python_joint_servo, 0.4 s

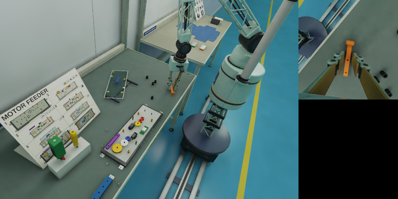R joints -37 49 142 -1 -11 -86, 402 287 833, 0 0 -100, 82 57 0, 28. Torso joints 219. Base. Camera 113 1393 1705, 28 -68 -68, -86 -49 13
arm.servo_j([-0.653, 0.850, 2.486, -0.020, -0.193, -1.503])
arm.gripper.move(0.028)
torso.move(0.219)
base.move(0.000, 0.000, 0.000)

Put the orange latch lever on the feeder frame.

arm.servo_j([-0.654, 0.861, 2.488, -0.018, -0.208, -1.505])
